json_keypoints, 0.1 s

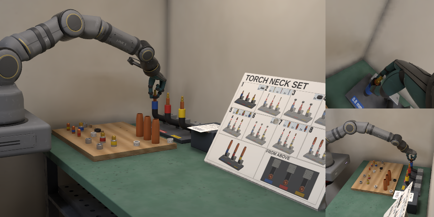R 678 195 139, -4 26 -97, 98 18 0, 11, tips 14 22 104, 13 55 105, 5 37 55. Base. Camera -169 -1265 396, 51 84 -18, 86 -52 1
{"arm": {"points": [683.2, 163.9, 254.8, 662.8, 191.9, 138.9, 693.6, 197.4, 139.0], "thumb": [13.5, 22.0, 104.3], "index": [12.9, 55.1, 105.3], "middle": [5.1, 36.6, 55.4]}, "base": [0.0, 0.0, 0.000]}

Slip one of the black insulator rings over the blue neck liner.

{"arm": {"points": [683.7, 163.4, 248.2, 668.8, 192.3, 132.3, 688.5, 195.8, 132.3], "thumb": [13.5, 27.1, 103.3], "index": [13.5, 50.5, 104.3], "middle": [5.1, 36.7, 55.7]}}
